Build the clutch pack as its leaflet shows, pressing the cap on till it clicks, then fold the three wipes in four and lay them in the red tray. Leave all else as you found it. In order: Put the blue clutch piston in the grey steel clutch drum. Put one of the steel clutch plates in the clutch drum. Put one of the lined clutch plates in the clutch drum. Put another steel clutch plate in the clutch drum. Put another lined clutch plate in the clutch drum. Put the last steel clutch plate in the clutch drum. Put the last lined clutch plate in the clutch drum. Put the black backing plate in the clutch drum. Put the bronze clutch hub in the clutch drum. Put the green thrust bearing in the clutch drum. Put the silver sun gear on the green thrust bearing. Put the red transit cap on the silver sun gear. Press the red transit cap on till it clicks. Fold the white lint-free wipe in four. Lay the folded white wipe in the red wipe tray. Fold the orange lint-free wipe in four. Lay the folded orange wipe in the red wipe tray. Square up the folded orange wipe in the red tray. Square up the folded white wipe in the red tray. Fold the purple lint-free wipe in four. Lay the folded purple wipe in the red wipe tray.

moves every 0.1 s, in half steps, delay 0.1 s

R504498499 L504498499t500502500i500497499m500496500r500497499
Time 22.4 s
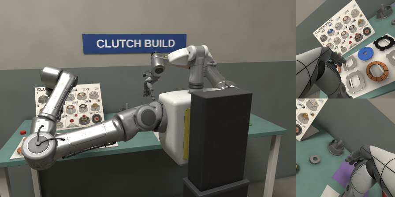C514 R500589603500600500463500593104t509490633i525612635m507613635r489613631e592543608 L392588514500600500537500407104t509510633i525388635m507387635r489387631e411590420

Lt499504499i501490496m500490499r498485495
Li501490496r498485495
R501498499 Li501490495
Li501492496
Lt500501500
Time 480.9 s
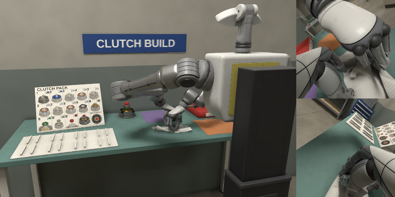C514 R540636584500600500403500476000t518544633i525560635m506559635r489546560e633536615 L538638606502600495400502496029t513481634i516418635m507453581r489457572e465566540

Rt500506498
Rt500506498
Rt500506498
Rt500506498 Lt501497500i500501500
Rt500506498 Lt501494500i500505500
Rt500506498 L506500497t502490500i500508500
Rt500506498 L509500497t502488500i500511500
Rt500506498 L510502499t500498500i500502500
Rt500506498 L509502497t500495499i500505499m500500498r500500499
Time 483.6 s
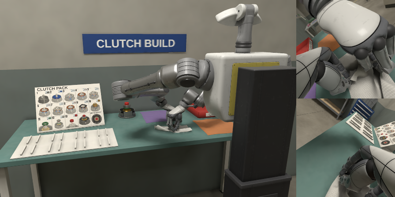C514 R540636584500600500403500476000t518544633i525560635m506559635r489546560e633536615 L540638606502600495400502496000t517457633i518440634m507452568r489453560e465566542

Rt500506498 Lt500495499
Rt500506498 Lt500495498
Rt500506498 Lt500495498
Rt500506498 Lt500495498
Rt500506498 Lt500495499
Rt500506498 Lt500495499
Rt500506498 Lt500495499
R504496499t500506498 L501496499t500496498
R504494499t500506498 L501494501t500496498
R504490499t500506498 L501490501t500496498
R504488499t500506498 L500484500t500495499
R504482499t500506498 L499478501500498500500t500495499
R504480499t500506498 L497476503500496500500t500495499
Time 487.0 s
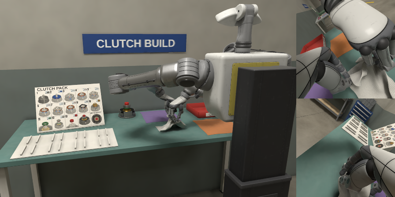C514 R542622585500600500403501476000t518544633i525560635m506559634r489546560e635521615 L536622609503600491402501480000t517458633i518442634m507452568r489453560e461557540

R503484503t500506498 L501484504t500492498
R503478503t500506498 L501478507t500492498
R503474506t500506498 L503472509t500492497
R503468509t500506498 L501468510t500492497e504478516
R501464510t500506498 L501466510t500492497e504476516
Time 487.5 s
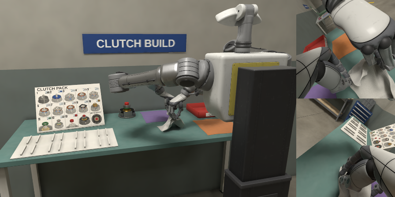C514 R542616586500600501403500476000t518544633i525560635m506559634r489546560e635514614 L536616611503600491402501480000t517457633i518441634m507452568r489453560e462553542

R500464508t500506498 L500462511t500492497e504484513
R500464508t500506498 L500462511t500492497
R503464509t500506498 L500464511t500492497
R503464509t500506498 L501464513t500492498
R503464509t500506498 L503464511t500492498
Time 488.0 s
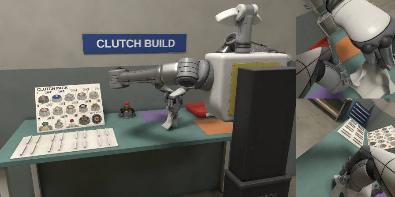C514 R542607589500600500403500476000t518544633i525560635m506559634r489546560e634502611 L535607615503600491402501480000t517457633i518441634m507452568r489453560e462549544

R503466509t500506498 L503466509t500492497
R501472507t500506498 L501472507t500492497
R500478503t500506498 L501476507t500492497
R501484501t500506498 L503484506t500492497
R503490500t500506498 L503490503t500492497
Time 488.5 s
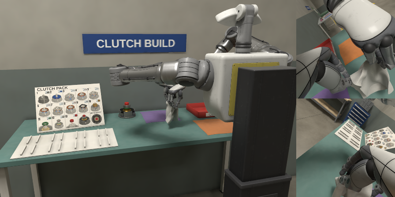C514 R541600592500600501403500476000t518544633i525560635m506559634r489546560e633494607 L535600617503600491402501480000t517457633i518441634m507452568r489453560e463546546

R503494500t500506498 L503494500t500492497
Rt500506498 Lt500492498
Rt500506498 Lt500492498
Rt500506498 Lt500492497
Rt500506498 Lt500492497
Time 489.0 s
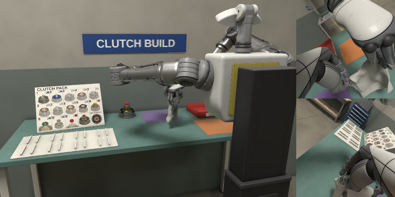C514 R541599592500600500403501476000t518544633i525560635m506559634r489546560e633493607 L535599618503600491402501480000t517457634i518441635m507452568r489453560e463545546

Rt500506498 Lt500492497
Rt500506498 Lt500492497
Rt500506498 Lt500492497
Rt500506498 Lt500492497
Rt500506498 Lt500492498
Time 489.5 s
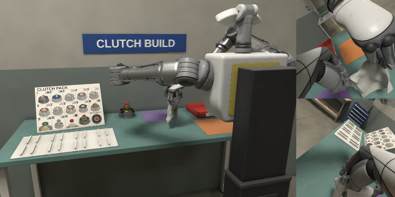C514 R541599592500600500403501476000t518544633i525560635m506559634r489546560e633493607 L535599618503600491402501480000t517457633i518441634m507452568r489453560e463546546

Rt500506498 Lt500492498
Rt500506498 Lt500492497
Rt500506498 Lt500492497
Rt500506498 Lt500492497
Rt500506498 Lt500492497
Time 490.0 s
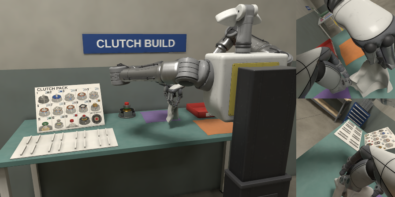C514 R541599592500600500403501476000t518544633i525560635m506559634r489546560e633493607 L535599618503600491402501480000t517457633i518441634m507452568r489453560e463546546

Rt500506498 Lt500492497
Rt500506498 Lt500492497
Rt500506498 Lt500492498
Rt500504499i500498499m500498499 Lt500492498
Rt498491501i501509501m501510501r500499503 Lt500492497
Rt495473502i501525501m501527502r500497507 Lt500492497
Rt494465501i500530500m500531501r500498507 Lt500492497
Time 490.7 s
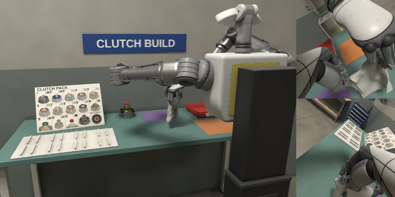C514 R541599592500600500403501476008t517540633i526565636m507564635r489546562e633493607 L535599618503600491402501480000t517457633i518441634m507452568r489453560e463546546

Ri500524499m500524500r500499506 Lt500492497
Rr500500505 Lt500492497
Lt500492497
Lt500492497
Lt500492498
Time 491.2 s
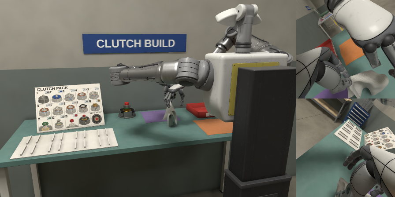C514 R541599592500600500403501476068t512509634i526593635m507593636r489544571e633493607 L535599618503600491402501480000t517457633i518441634m507452568r489453560e463546546

Lt500492498
Lt500492498
Lt500492497
R506498497 Lt500492497
R509496497 Lt500492497
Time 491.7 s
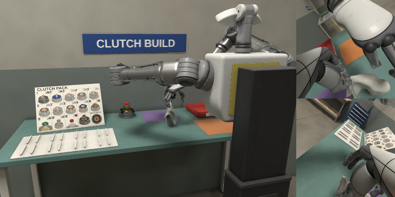C514 R541599592500600500403501476069t512508634i526594635m507593636r489544571e633493607 L535599618503600491402501480000t517457634i518441635m507452568r489453560e463546546

R513492496 Lt500492497
R519490493 Lt500492497
R528488495500504500500 Lt500492497
R538488499500510500500 Lt500492497
R547490505500516500500 Lt500492497
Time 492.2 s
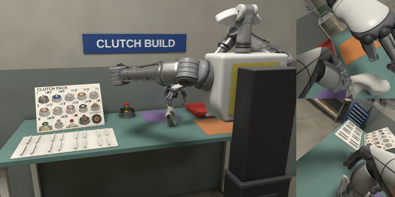C514 R545597591500600501403500477069t512508634i526594635m507593636r489544571e637492607 L535599618503600491402501480000t517457633i518441634m507452568r489453560e463546546

R552494508500522500500 Lt500492497
R554498510500526500500 Lt500492497
R553500513500528500500 L503494497501498501500t500492498
R552500514500528500500e562524510 L503492497501494501500t500492498
R551500512500526500500e555520506 L503488497501488501500t500492498
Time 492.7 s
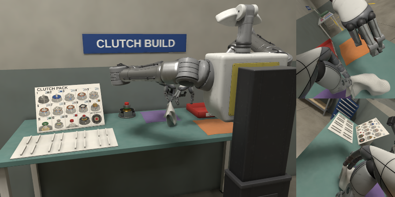C514 R559596595500600500400500501069t512508634i526594635m507593636r489544571e659500612 L535599618502600492402501479000t517457633i518441634m507452568r489453560e462545545

R551500512500526500500e555520503 L504484496501484501500t500492497
R551502512500528500500e554520501 L504478496501480501500t500492497
R548502512500528500500e547520500 L506476494501476501500t500492497
R544502514500528500500 L506474494504472502500t500492497
R541504514500528500500 L506472494504470502500t500492497
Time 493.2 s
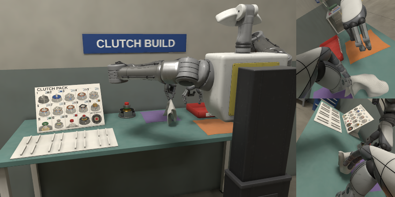C514 R572597598500600500403500526069t512508634i526594635m507593636r489544571e673505613 L536594617502600493408500461000t517457633i518441634m507452568r489453560e459541541

R539506512501528499500 L507472493504470502500t500492497
R535506514501528499500 L507472493504470502500t500492497
R534508512500528500500 L506472494503470503500t500492497
R531508512500526500500 L506472494503468503500t500492497
R531508512500526500500 L507474493504468502500t500492497e497488494
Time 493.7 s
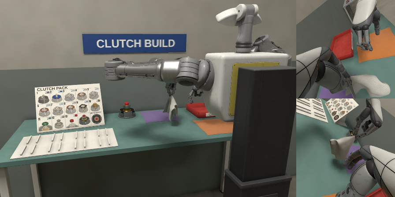C514 R580598602500600500412500548069t512508634i526594635m507593636r489544571e681510612 L537588617502600497420499439000t517457633i518441634m507452568r489453560e457538538

R529508513501528499500 L507474493503470500500t500492498
R531508512500528497500 L506474494501470501500t500492498
R529508511500528500500e510508499 L507474493501470501500t500492498
R528510512500528500500 L509474495501470501500t500492497
R529510513501528499500 L509474495501470501500t500492497
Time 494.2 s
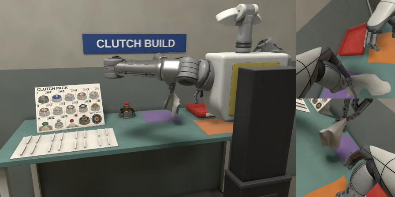C514 R589601606500600500429500571069t512508634i526594635m507593636r489544571e686514612 L538580615501600499444500417000t517457634i518441635m507452568r489453560e457535537

R529508513501526499500 L509476495501470501500t500492497
R529508513500526500500 L509476495500470500500t500492497
R529508511500528500500 L510476493500470500500t500492497
R529508511501528499500 L510476493500470500500t500492497
R529508513501528499500 L509476492500470503500t500492497
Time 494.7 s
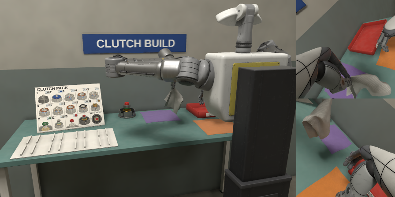C514 R596604610500600500450500586069t512508634i526594635m507593636r489544571e688518611 L540574615501600500469501405000t517457633i518441634m507452568r489453560e459534540

R528508512500528500500e503504500 L507476493500468503500t500492497
R527508511500526500500 L509476495500468500500t500492497
R524506510501522499500 L510476493500470500500t500492497
R520504509501518499500 L509476495499470501500t500492498
R515504505500514500500 L509478495499470501500t500492498
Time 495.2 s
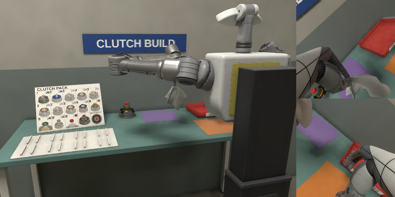C514 R603606613500600500469500595069t512508634i526594635m507593636r489544571e690520611 L542569613501600500495500400000t517457633i518441634m507452568r489453560e462531545

R510502502500508500500 L509478495501472501500t500492498
R506500500501504499500 L507480493501476501500t500492497e516480523
L507484493499482501500t500492497
L504488496499486501500t500492497
L503492497500490500500t500492497
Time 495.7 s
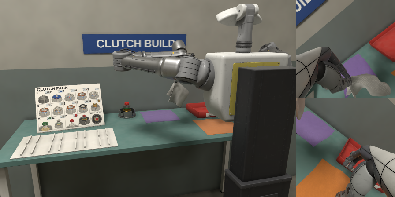C514 R605607615500600501476500597069t512508634i526594635m507593636r489544571e690520611 L544564612500600500520500402000t517457633i518441634m507452568r489453560e467526553

L503494497500494500500t500492497
Lt500492497
Lt500492497
L500498497t500492497
Lt500492497
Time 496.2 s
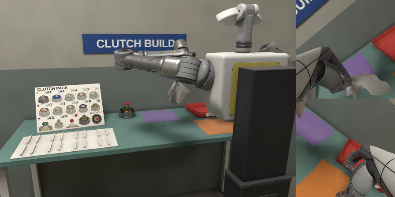C514 R605607615500600501476500597069t512508634i526594635m507593636r489544571e690520611 L544563612500600500524500403000t517457633i518441634m507452568r489453560e468526553

Lt500492497
L500498497t500492497
L499498496t500492498
Lt500492498
Lt500492498
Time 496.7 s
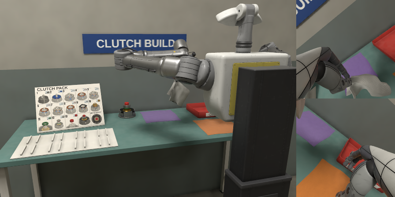C514 R605607615500600500476500597069t512508634i526594635m507593636r489544571e690520611 L544563612500600500524500403000t517457633i518441634m507452568r489453560e467526553

Lt500492497
Lt500492497
Lt500492497
Lt500492497
Lt500492497
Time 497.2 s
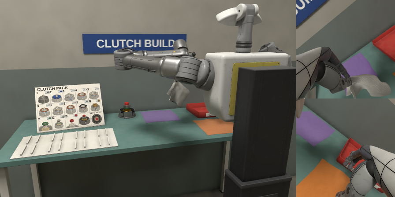C514 R605607615500600500476500597069t512508634i526594635m507593636r489544571e690520611 L544563612500600500524500403000t517457633i518441634m507452568r489453560e467526553

Lt500492497
Lt500492497
Lt500492497
Lt500492497
Lt500492497
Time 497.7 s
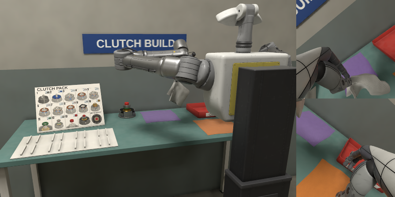C514 R605607615500600500476500597069t512508634i526594635m507593636r489544571e690520611 L544563612500600500524500403000t517457633i518441634m507452568r489453560e467526553

Lt500492498
Lt500492498
Lt500492497
Lt500492497
Lt500492497
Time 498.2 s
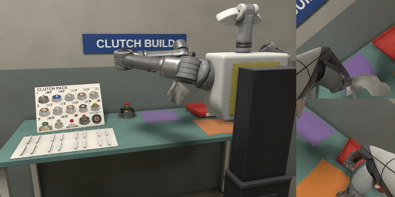C514 R605607615500600500476500597069t512508634i526594635m507593636r489544571e690520611 L544563612500600500524500403000t517457634i518441634m507452568r489453560e467526553

Lt500492497
Lt500492497
R500498497 Lt500492497
R499498496 L501500499t500492497
R496498496500496500500 L500500500500502500500t500492498
R493498496500492500500 L497502503500506500500t500492498
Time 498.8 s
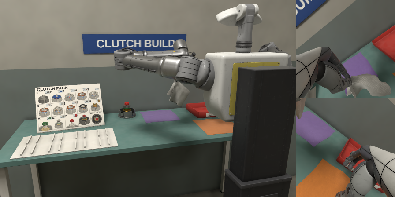C514 R604607614500600500475500597069t512508634i526594635m507593636r489544571e689520611 L544563612500600500523500403000t517457633i518441634m507452568r489453560e467526553

R489496494501488499500 L497502506500510500500t500492497
R485494493504484499500 L497506508500512500500t500492497
R479494492506478500500 L494508511501516501500t500492497
R475494491506474500500e494494503 L493510515501518499500t500492497
R473494489504474499500e486492503 L493510515501520499500t500492497
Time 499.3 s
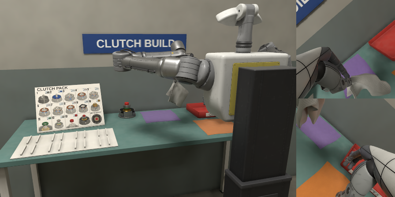C514 R600606613501600503461497592069t512508634i526594635m507593636r489544571e688520612 L543565615500600500512500401000t517457633i518441634m507452568r489453560e466527551

R473494489504472499500e487494501 L493510515500520500500t500492497
R473494489506472500500 L493510515500520500500t500492497
R473492489506472500500 L494510517501520499500t500492497
R473492489506472500500 L494510517501522499500t500492498
R472492491506472500500 L494512517500520500500t500492498
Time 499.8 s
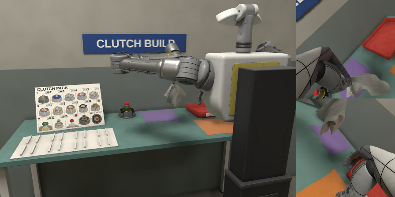C514 R593604611501600508439494579069t512508634i526594635m507593636r489544571e685519612 L541568620500600500493500400000t517457633i518441634m507452568r489453560e463530548

R472494491506472500500 L493512518500520500500t500492498
R471494489504472499500e487490504 L493510518501520499500t500492497
R472494488504472499500e483488502 L493510515501520499500t500492497
R472492488506472500500e484492501 L493510515501520499500t500492497
R471492489507472499500e487490504 L494510517501522499500t500492497
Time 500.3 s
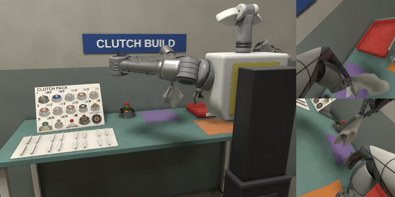C514 R585603609499599513421491560069t512508634i526594635m507593636r489544571e682517613 L538572625500600500474500403000t517457633i518441635m507452568r489453560e462533546

R469492491507472499500e482488504 L494510517500522500500t500492497
R468494489506472497500 L494510517501520501500t500492497
R468494489506472497500 L494510517503520500500t500492497
R466494488507472499500 L494510517501520499500t500492497
R463492488509472497500 L494510517500520500500t500492497
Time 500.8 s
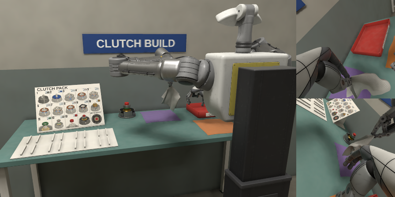C514 R576602607498598519408491537069t512508634i526594635m507593636r489544571e676513614 L536575631500600500456500410000t517457633i518441634m507452568r489453560e462534546

R462492486509474497500 L494510517500520500500t500492497
R462492489509474497500 L494510517500520500500t500492497
R459494489510474496500 L494510517500520500500t500492498
R458492488510474496500e449476499 L495510515501520499500t500492498
R456492486509474495500e448476497 L497508514501518499500t500492498
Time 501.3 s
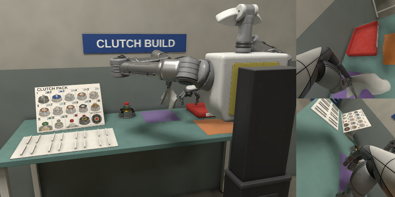C514 R565600605496596527401492512069t512508634i526594635m507593636r489544571e666510615 L534578636500600500439500420000t517457633i518441634m507452568r489453560e463535547

R456492486509474495500e449478496 L497506511500516500500t500492497
R458494485510474496500e452484496 L497504508501512501500t500492497
R462494489510474496500e455484493 L500502506501508501500t500492497
R465494489509476497500e456482492 L501500501t500492497
R471494489506480497500e466484494 L503498500500502500500t500492497
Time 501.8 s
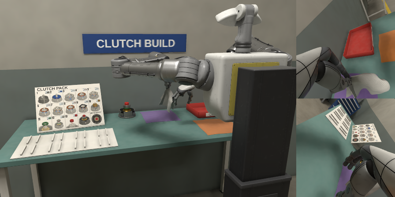C514 R553599603493594534401498487069t512508634i526594635m507593636r489544571e652503614 L533580639500600500430500428000t517457633i518441635m507452568r489453560e464536549

R478494491506486497500 L501498499t500492497
R486496494504490499500 Lt500492497
R492496497503494500500 Lt500492497
Lt500492497
R501498499500498500500 L504498499t500492497
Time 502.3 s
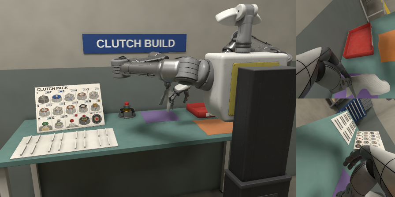C514 R547598601491593537403500477069t512508634i526594635m507593636r489544571e645500612 L533580639501600500430500428000t517457633i518441634m507452568r489453560e464536549

Lt500492498
Lt500492498
Lt500492497
Lt500492497
Lt500492497
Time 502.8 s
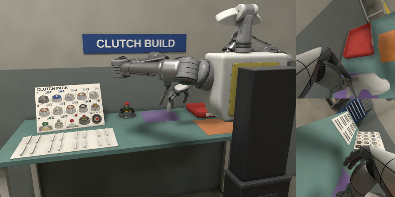C514 R547598601491593536403500476069t512508634i526594635m507593636r489544571e645500612 L533580639501600500430500428000t517457633i518441634m507452568r489453560e464536550

R504498499 L504498499t500492497
Lt500492497
Lt500492497
Lt500492497
R503498497 Lt500492498
Lt500492498
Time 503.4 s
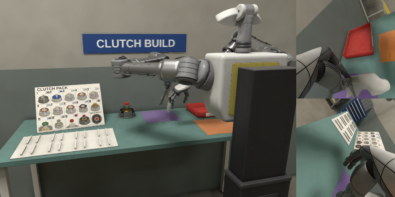C514 R548598601491593536403500476069t512508634i526594635m507593636r489544571e645500612 L533580639500600500430500428000t517457633i518441634m507452568r489453560e465536550

Lt500492497
Lt500492497
Lt500492497
Lt500492497
Lt500492497
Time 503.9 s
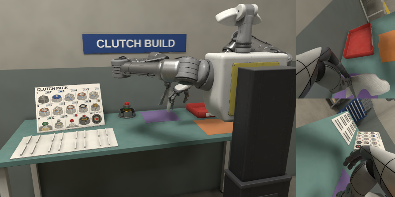C514 R548598601491593536403500476069t512508634i526594635m507593636r489544571e645500612 L533580639500600500430500428000t517457633i518441634m507452568r489453560e465536550

Lt500492497
Lt500492497
Lt500492498
Lt500492498
Lt500492497
Lt500492497
Lt500492497
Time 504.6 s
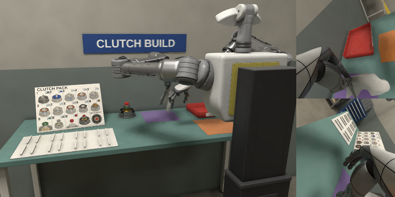C514 R548598601491593536403500476069t512508634i526594635m507593636r489544571e645500612 L533580639500600500430500428000t517457633i518441634m507452568r489453560e465536550

Lt500492497
Lt500492497
Lt500492497
Lt500492497
Lt500492498
Lt500492498
R507500499 Lt500492497
R514500497497502500500 Lt500492497
R530502496494502500500 L503498494t500492497
R544502497492502500500 L503498489499500499500t500492497
R561504497487502498500 L502502482497498497500t500492497
